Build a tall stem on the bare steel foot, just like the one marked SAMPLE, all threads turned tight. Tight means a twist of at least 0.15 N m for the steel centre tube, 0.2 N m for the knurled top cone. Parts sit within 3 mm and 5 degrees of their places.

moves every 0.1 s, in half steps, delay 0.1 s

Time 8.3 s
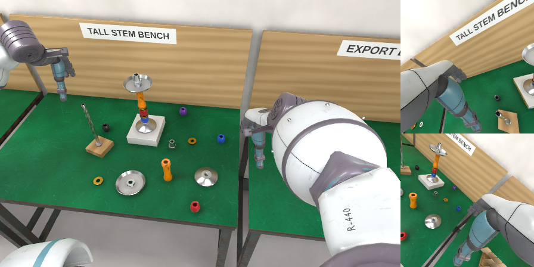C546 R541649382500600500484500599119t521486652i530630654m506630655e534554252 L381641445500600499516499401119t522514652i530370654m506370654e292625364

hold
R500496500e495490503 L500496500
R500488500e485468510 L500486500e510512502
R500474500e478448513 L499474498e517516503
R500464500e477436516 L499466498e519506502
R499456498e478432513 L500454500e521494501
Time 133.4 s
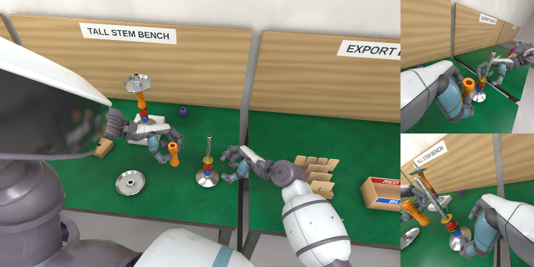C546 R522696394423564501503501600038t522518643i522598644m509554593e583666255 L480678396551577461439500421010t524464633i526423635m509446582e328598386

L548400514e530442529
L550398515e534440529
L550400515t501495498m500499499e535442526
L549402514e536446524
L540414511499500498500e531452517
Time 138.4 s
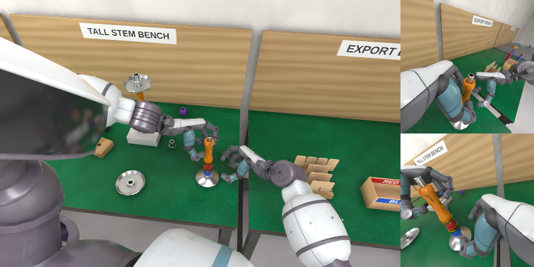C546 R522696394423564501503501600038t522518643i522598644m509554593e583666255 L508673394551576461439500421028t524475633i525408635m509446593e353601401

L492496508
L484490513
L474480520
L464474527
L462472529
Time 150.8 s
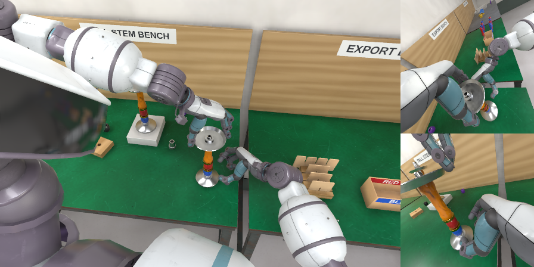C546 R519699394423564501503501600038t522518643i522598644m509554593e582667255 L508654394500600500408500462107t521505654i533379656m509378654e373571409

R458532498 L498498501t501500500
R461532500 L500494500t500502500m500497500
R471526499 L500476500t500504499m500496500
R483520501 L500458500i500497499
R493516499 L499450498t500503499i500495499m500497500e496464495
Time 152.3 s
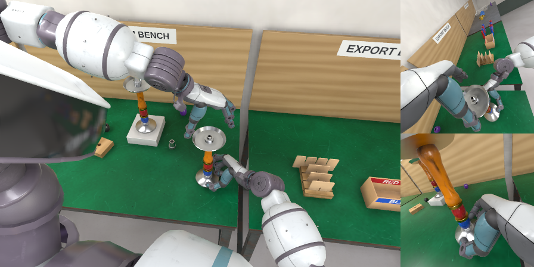C546 R509709394423564503503499600038t523518642i524597643m509554593e575673255 L507643393500600500408500461119t521512652i534372654m509372654e372564408

Rt498501500
L502500504
Ri497501502
Ri497501502
hold
R497518499494500501500 L494502511500498500500t500494501i500502500m500504500
L480502524500492500500t500490501i500506500m500507500
Ri496502501 L462512543500484500500t500488500i500508499m500510500
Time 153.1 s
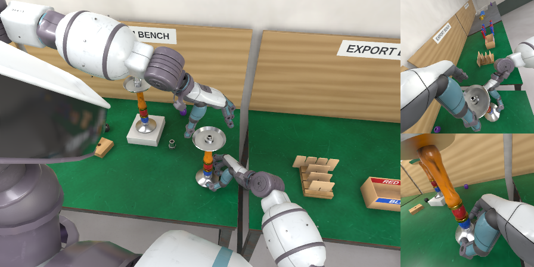C546 R509709394423564503503499600037t522518643i523597644m509554593e575674255 L507643395500600500408500460114t521509653i533376656m509374654e370564407

L445526560500478500500t500489500i500507499m500511500e451516486
L438542568500474500500t500489500i500507499m500511500e450520485
L441552566500470500500t500489500i500508500m500511500
L445566560499466503500t500489500i500510500m500511500
L448574557499466503500t500489500i500510500m500511500
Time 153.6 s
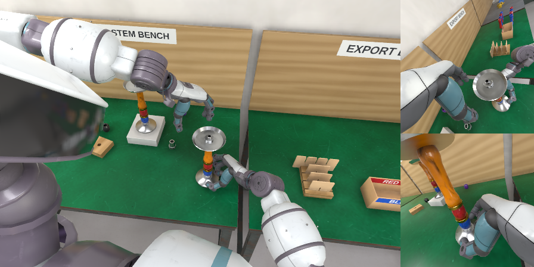C546 R509709394423564503503499600038t522518643i522598644m509554593e575673255 L493651409501600500418500443085t521493653i533387655m509389654e359569404

L452580555500466500500t500490500i500511500m500511500e480546493
L455584552502468499500t500490500i500511500m500511500e482544494
L454586550501470502500t500491500i500511500m500512500e487546495
L454586550501470502500t500492500i500511500m500505500e489548496
L457586551500470500500t500499500i500505500m500505500e491546495
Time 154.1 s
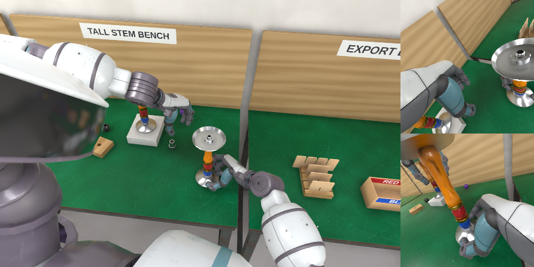C546 R509709394423564503503499600038t522518643i522598644m509554593e575673255 L479674424500600499442499419049t521476653i533406655m509408654e352584402

Rt499501499 L458586549500472500500t500498500i500505500m500503500e496546495
L462572543503476501500t500500499i500501500m500501500e498536496
L471556530501482502500t500494499i500504499m500503499
R498518496t499501500 L485532520500488500500t500499500i500501500m500501500
Ri497502500 Lt500497500i500502500m500502500
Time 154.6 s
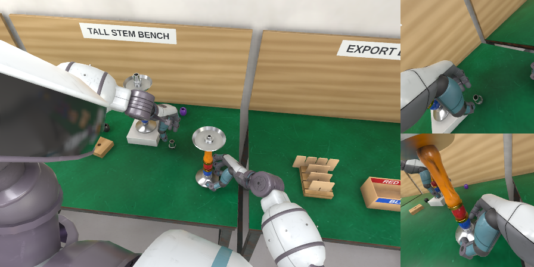C546 R509709394423564503503499600037t523518642i522598644m509554593e575673255 L469692434500600498460498408042t521473653i533412654m509411654e351592401

Lt501492499i500504499m500504499
Ri497501500 Lt500501500i500499500m500499500
R499518498
Lt499505501
Ri497500501
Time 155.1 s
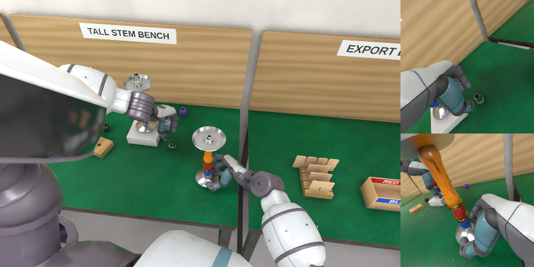C546 R509709394423564503503499600037t523519642i522599644m509554593e575673255 L469693435500600499462499407039t521471653i533412654m509412654e351593401

L501504502
Rt499499501
Ri497500501
Rt498499501
Rt498500500i497500501
L503504501
L509512496
Ri497500501 L517522493
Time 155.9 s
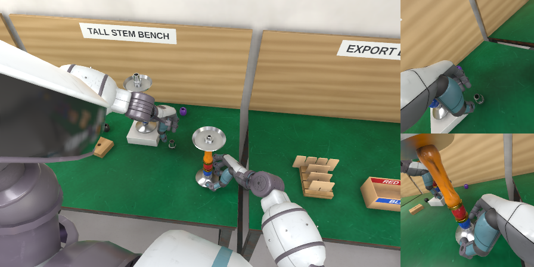C546 R509709394423564503503499600038t523518643i522598644m509554593e575673255 L469694435500600499462499407041t521472653i533412654m509411654e352594401

L518534492
L515544496e525522507
L507548497e519522505
L504546500e512522502
L501536502
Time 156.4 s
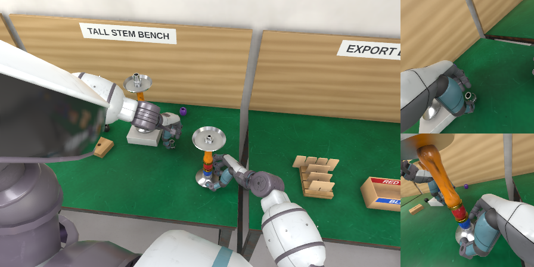C546 R509709394423564503503499600038t523518643i522598644m509554593e575673255 L472702433500600498462499407041t521472653i533412654m509411654e357598403

Rt498501500 L501524502
L501518502
L501516502
L501512502
Rt497501499
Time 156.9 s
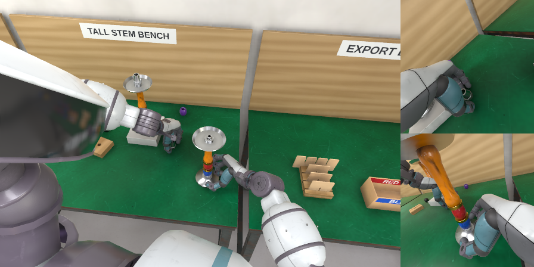C546 R509709394423564503503499600038t523518643i522598644m509554593e575673255 L472709433500600499462499408041t521473653i533412654m509411654e358602403

hold
hold
Ri497499500 Lt500495500i500503500m500503500
Lt500494500i500504500m500504500
Rt498501500
Lt501494499i500504500m500504500
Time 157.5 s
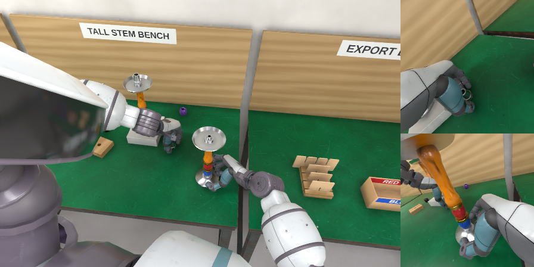C546 R509709394423564503503499600038t522518642i522598644m509554593e575673255 L472709432500600498462498408036t521471654i533415654m509415654e358602403

Lt501493499i500504500m500504500
Li500504500m500504500
Lt500496500i500504500m500504500
Lt500496500i500504500m500499500
Li500505500m500499500
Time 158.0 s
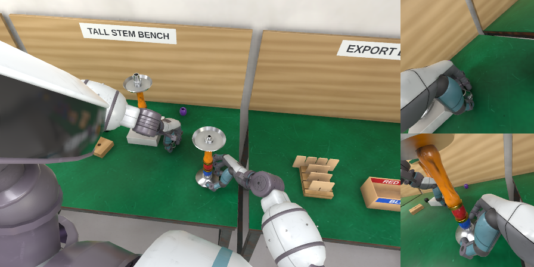C546 R509709394423564503503499600038t522518642i522598644m509554593e575673255 L472709433500600499462499407027t521466653i533419655m509419654e358602403

Lt500495500i500506500
Lt500495500i500506500
Ri497498501 Lt500501500i500507499
Lt500501499i500505499
Lt500493498m500502499
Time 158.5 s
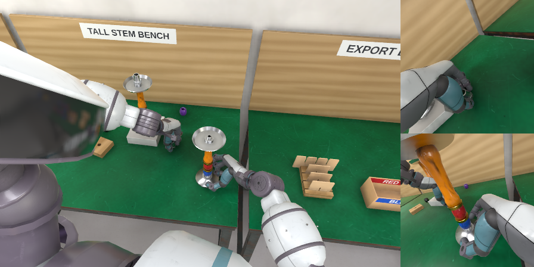C546 R509709394423564503503499600038t522518643i522598644m509554593e575673255 L472709433501600499462499407024t521465654i534423655m509418654e358602403

Lt501487497i499506498m500504499
Lt502483496i499508497m500506498
Lt502486497i498509497
Rt499501500
Ri498499500 L499498498m499506498
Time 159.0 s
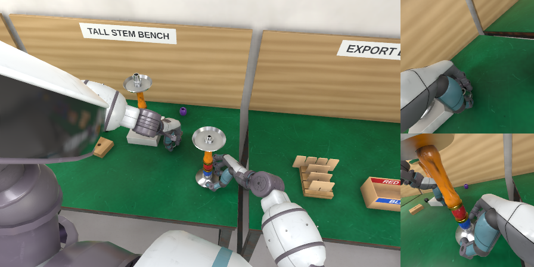C546 R509709394423564503503499600038t522518643i522598644m509554593e575673255 L472709433501600499462500407021t521461653i534423655m509419654e358603403

L499478498
Rt498501499 L505450496501494502500t501489497i499508498m500505498e500472504
Ri497499500 L512426486500482500500t501491498i499507498m500504499e508466508
L518410477498472501500e518466512
L522402471498464501500t501489497m500505499e528468514
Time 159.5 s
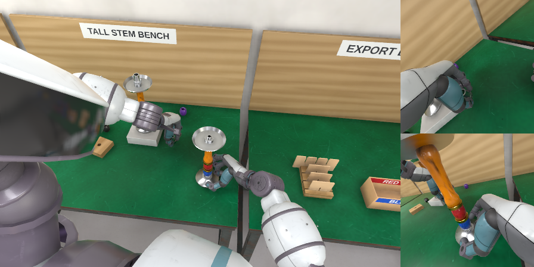C546 R509709394423564503503499600038t523518642i522598644m509554593e575673255 L474694430501600499473499404021t521462653i534423655m509419654e358596404

L526396469501462502500t502487497i499508498m500506498e536466517
Rt498502500 L526396469501462502500t502486496e547464519
L526398469499462503500e552464519
L526396469498462501500e554462518
L526396469498460501500e560460518
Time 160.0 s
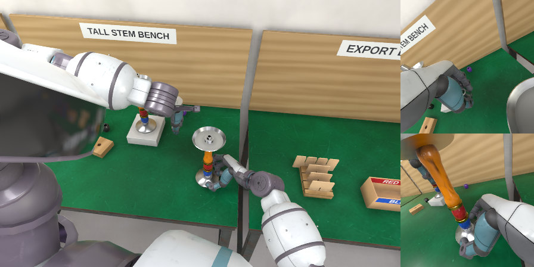C546 R509709394423564503503499600038t523518642i522598644m509554593e575673255 L480666421501600500508500400020t521462653i534424655m509419654e369587408

L525398467499460503500e568460516
L531402461499458503500e583442516
L540412450499452503500e604410514
L551430437497448503500e627394506
L561456424497444503500e640396496
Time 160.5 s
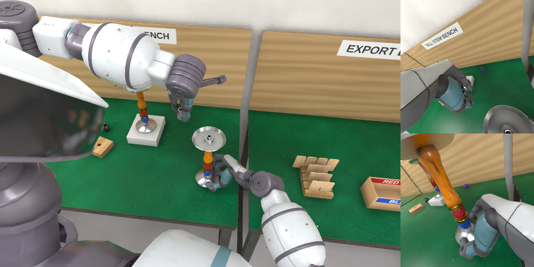C546 R509709394423564503503499600038t523518643i522598644m509554593e575673255 L489642409502600500549499413020t522462653i534424655m509419654e392569411

L562492417499446503500e646410485
L563518419499450503500e644422475
Ri497498501 L553530431499460503500e626436470
L537532449498472501500e590454472
L520520472498484501500e551474482
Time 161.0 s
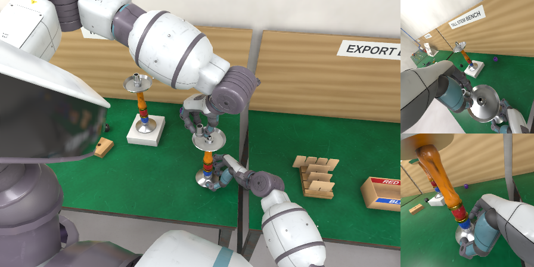C546 R509709394423564503503499600037t523518643i522598644m509554593e575673255 L503645389501600501579500439020t522462653i534424655m509419654e425550406

L509508492e523490492
Le504504500
hold
hold
L508504508
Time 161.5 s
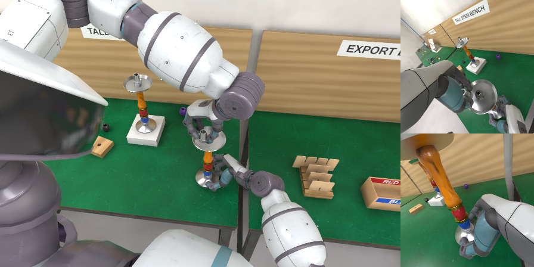C546 R509709394423564503503499600037t523518642i522598644m509554593e575673255 L504646388500600500581500441020t522462653i534424655m509419654e428549405

L514502518
L520504526
L523506527
Ri497499500 L518506523
L513506514
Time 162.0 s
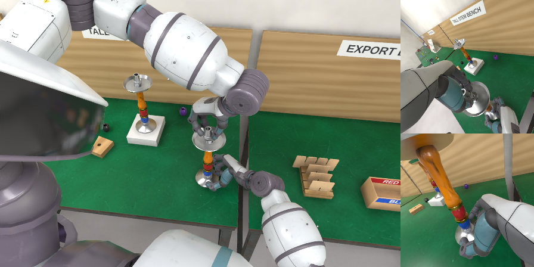C546 R509709394423564503503499600037t523518642i522598644m509554593e575673255 L508647393500600500581500441020t522462653i534424655m509419654e430551405

L506508508
L502512504
L501512502
Rt497502500 L501512502e502498499
hold
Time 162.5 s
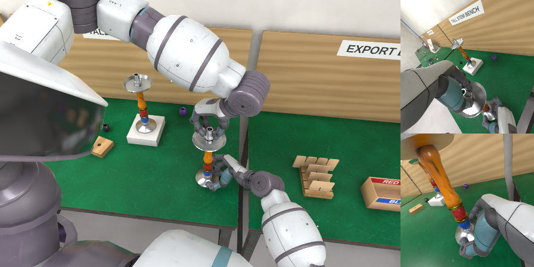C546 R509709394423564503503499600037t523518642i522598644m509554593e575673255 L509649394500600500581500441020t522461653i534424655m509419654e431552405

L503506501
hold
hold
Rt497501500 L503504501500508500500t502488497m500507497
L503504501500518500500
L503504501500530500500t501489497i498508497
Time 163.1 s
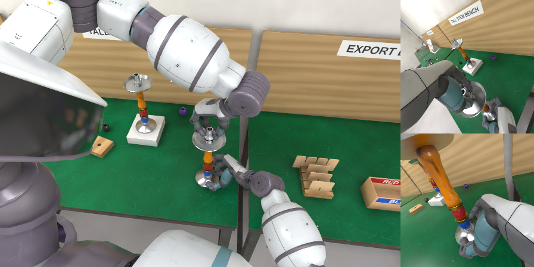C546 R509709394423564503503500600037t523518642i522598644m509554593e575673255 L509649394500600500578500438020t522461653i534424655m509419654e431551404

L503504501500544500500
L502504499500570500500t501490497m500506498e460478504
L501502497500592500500e439466505
L501500497500602500500i499507498
Ri497499501 L501500497500604500500e407476507
